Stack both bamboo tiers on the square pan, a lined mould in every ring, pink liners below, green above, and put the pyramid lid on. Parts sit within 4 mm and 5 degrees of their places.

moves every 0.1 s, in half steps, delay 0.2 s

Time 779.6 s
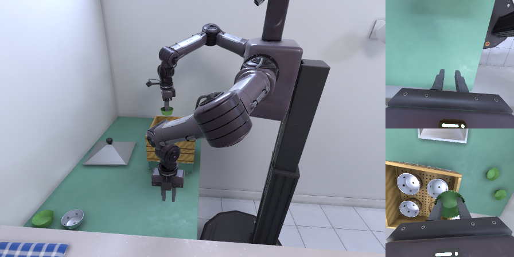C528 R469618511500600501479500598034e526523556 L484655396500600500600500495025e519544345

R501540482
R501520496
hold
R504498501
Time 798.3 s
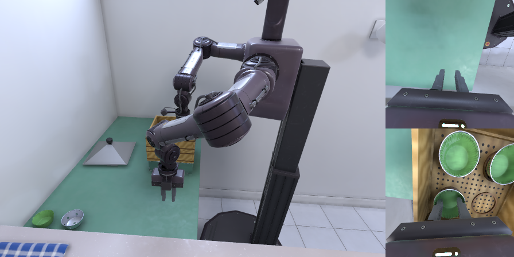C528 R492639477499600503480497598033e515537538 L484655396500600500600500495025e518544345

R502500502
hold
R502500500
hold
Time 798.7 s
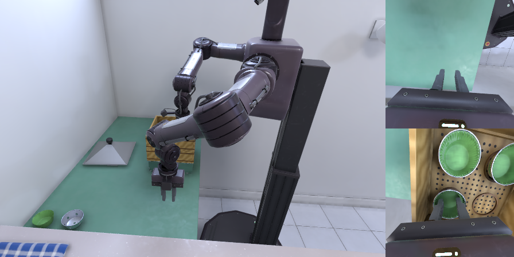C528 R492640477499600503480497598024e515538538 L484655396500600500600500495025e518544345

R504500501
hold
hold
hold
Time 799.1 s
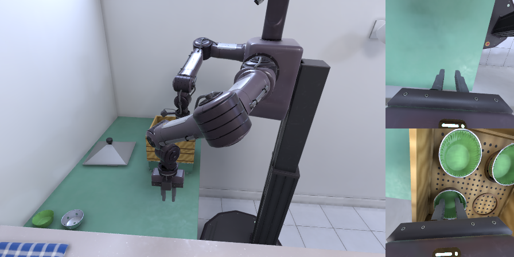C528 R492640477499600503480497598023e515538537 L484655396500600500600500495025e518544345

R502484502 L502488502
R503466504 L502472500
R505442513e509460517 L504450499
R509426529 L504432501
R516434554498500500500 L504422501
